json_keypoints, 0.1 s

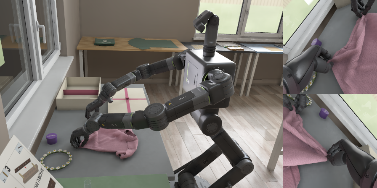R 619 -174 22, 3 1 -100, 98 21 3, 0, tips 17 48 121, 20 60 126, 4 55 124, -12 52 122, -27 54 109. L 669 70 15, 3 -3 -100, -79 61 -4, 1, tips 16 -43 121, 21 -59 124, 4 -59 124, -13 -55 122, -28 -57 109. Base. Camera 555 1173 812, -16 -90 -41, -99 15 5
{"right": {"points": [615.6, -175.0, 141.7, 609.3, -176.0, 21.4, 628.9, -171.8, 22.0], "thumb": [16.7, 47.6, 121.1], "index": [20.2, 60.1, 125.9], "middle": [4.0, 54.7, 124.2], "ring": [-12.3, 52.1, 121.7], "little": [-27.5, 54.1, 109.4]}, "left": {"points": [665.6, 73.3, 134.7, 661.2, 76.1, 14.3, 677.6, 63.6, 15.2], "thumb": [16.4, -43.3, 121.4], "index": [21.1, -59.0, 124.4], "middle": [3.9, -58.7, 124.1], "ring": [-12.5, -55.5, 122.0], "little": [-28.1, -57.4, 109.0]}, "base": [0.0, 0.0, 0.000]}

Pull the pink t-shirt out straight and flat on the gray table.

{"right": {"points": [615.8, -174.9, 141.5, 609.3, -175.9, 21.3, 629.3, -171.6, 21.9], "thumb": [18.4, 66.0, 111.9], "index": [19.9, 42.5, 118.7], "middle": [4.6, 48.7, 121.2], "ring": [-13.0, 52.2, 121.7], "little": [-27.3, 54.9, 109.4]}, "left": {"points": [665.3, 73.6, 132.9, 661.0, 76.5, 12.6, 676.8, 64.3, 13.4], "thumb": [18.2, -64.3, 111.8], "index": [19.7, -42.6, 119.0], "middle": [4.2, -50.1, 121.7], "ring": [-12.6, -53.8, 122.0], "little": [-27.4, -55.7, 109.0]}, "base": [0.1, 0.0, 0.000]}
